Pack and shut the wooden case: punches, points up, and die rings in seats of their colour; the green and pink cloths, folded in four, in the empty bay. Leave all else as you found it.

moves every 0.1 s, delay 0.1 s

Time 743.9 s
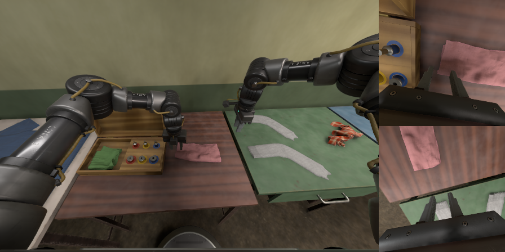C545 R559619364500600500498500600029e596526320 L480644350500600500600500498040e428551330 E500545

L499499501
hold
hold
hold
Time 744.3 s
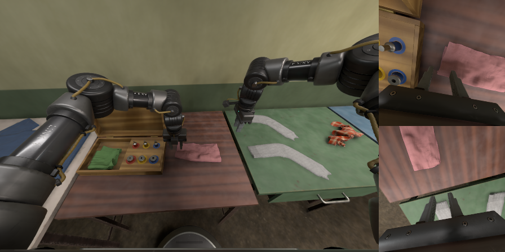C545 R559619364500600500498500600029e596525320 L480643351499600500600501502040e429550329 E500545

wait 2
L501507502500501499500
L502515504500502497500
L502523507500503496500
L502525508500504496500
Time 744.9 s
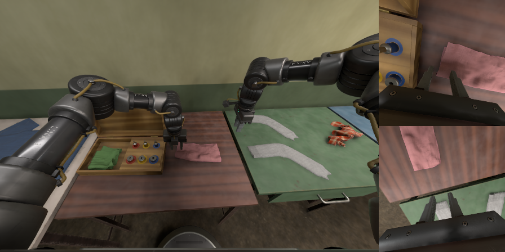C545 R559619364500600500498500600029e596525320 L481647352502600500600498500040e428554330 E500545

L502525506
L502522503500502499500
L501517501
L500512500500500500491
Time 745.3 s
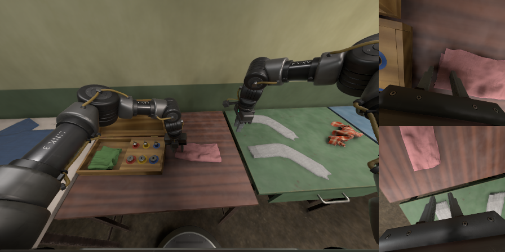C545 R559619364500600500498500600029e596525320 L481657354505600500600495496040e430560329 E500545

L501507499
L503502500500500499482
R500501500 L505502499
L503502500500500500490
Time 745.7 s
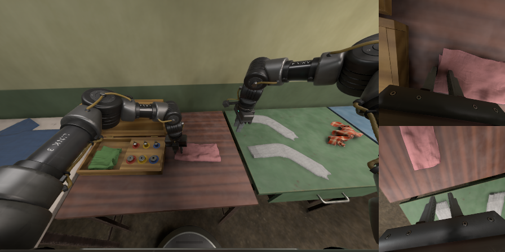C545 R559618364500600501498499600029e596526320 L482659354505600500600495496022e430561330 E500545

L504502500
L503502500500500501494
L505503499500500500494
L505503499
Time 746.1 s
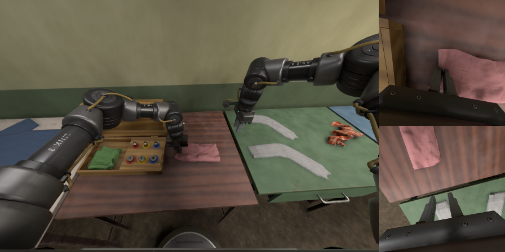C545 R559619364500600501498499600029e596526320 L484659354505600500600495496007e432561330 E500545

hold
L502502499
L501501499
L500499500
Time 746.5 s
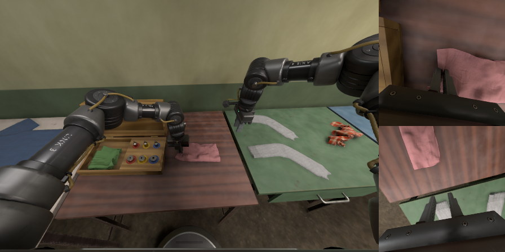C545 R559619364500600500498500600029e596526320 L485659354505600500600495496007e432562330 E500545

L500499500
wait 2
L501493499500500502500
L503487499500500503500
L506479500500500504500
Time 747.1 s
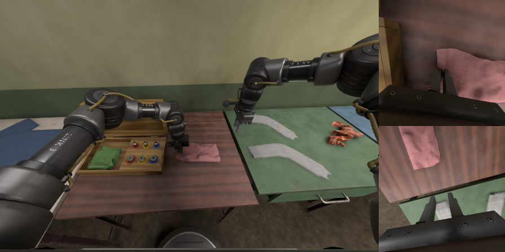C545 R559619364500600500498500600029e596526320 L485657354504600500600496496005e434559329 E500545

L509476499500500504500
L513473500
L514475499500500501490e513480500
L512480500
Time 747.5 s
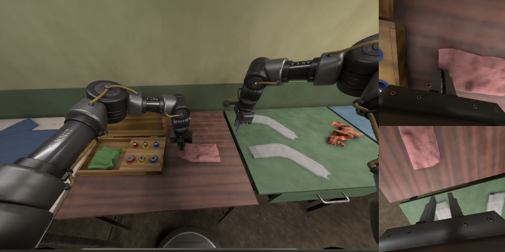C545 R559619364500600500498500600029e596526320 L489647354500600500600500496005e439553329 E500545

L509486499
L505492499
hold
hold
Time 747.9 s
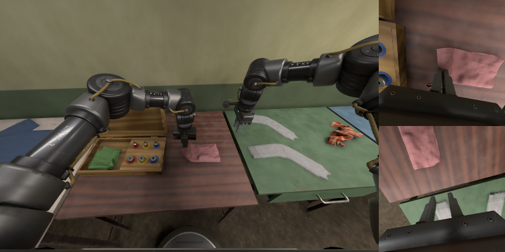C545 R559619364500600500498500600029e596526320 L492643353500600500600500496004e441550329 E500545

hold
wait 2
L503491500
L506480500e505481498
L510465500e508469496
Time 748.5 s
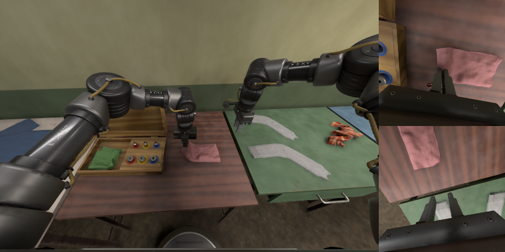C545 R559619364500600500498500600029e596526319 L493639353500600500600500497004e442547329 E500545

L512455499e510463494
L510447499e508453490
L504444499e504451488
L494442500e495455488
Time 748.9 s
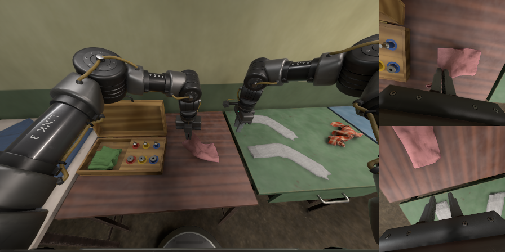C545 R559619364500600500498500600029e596526320 L496619353500600501600500496004e445529325 E500545

L487442500e490455486
L480444500e484455484
L475445500e481457482
L469448499e476458480
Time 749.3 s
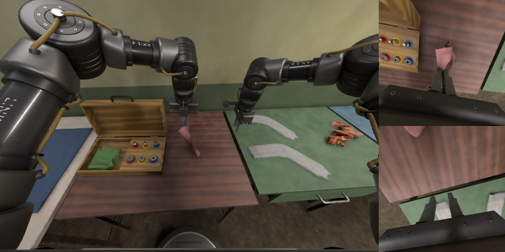C545 R559619364500600500498500600029e596526320 L490596353500600501600500496004e439512319 E500545

L462454498e472462479
L454463497500499500500
L447473496
L442483495
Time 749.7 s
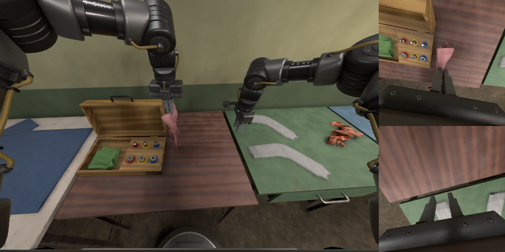C545 R559619364500600500498500600029e596526320 L472581352500600501600500497004e424500312 E500545

L440489494499499501500
L439493493499498501500
L440493493500498501500e454495480
L440494493500498500500e455496478
